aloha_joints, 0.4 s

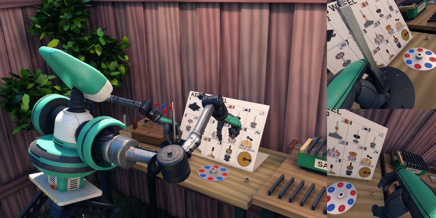R joints 105 84 -73 107 -100 73 -139, 541 -393 241, 4 16 -99, 97 -25 0, 41, tips 15 19 124, 23 75 126, 6 75 125, -10 40 66, -22 40 59. L joints 103 33 -97 101 67 -44 65, 554 -59 103, -11 -36 -92, -94 35 -2, 24, tips 14 -27 124, 23 -66 126, 5 -66 126, -10 -43 56, -22 -42 51. Torso joints 168. Base. Camera -529 -1230 888, 61 70 -36, 74 -67 -5
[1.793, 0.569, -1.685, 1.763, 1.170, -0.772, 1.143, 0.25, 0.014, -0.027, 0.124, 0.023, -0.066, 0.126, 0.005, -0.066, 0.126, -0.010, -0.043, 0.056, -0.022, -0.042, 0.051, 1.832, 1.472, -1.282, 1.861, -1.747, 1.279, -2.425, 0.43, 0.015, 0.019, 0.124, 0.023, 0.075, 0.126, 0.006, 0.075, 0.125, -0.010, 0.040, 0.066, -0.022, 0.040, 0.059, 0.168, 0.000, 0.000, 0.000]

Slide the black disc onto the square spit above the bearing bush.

[1.785, 0.570, -1.688, 1.764, 1.158, -0.767, 1.148, 0.09, 0.017, -0.052, 0.116, 0.021, -0.052, 0.122, 0.005, -0.054, 0.121, -0.010, -0.043, 0.056, -0.021, -0.041, 0.051, 1.833, 1.473, -1.281, 1.863, -1.747, 1.280, -2.424, 0.43, 0.016, 0.019, 0.124, 0.023, 0.075, 0.126, 0.006, 0.074, 0.125, -0.010, 0.040, 0.065, -0.022, 0.040, 0.059, 0.168, 0.000, 0.000, 0.000]
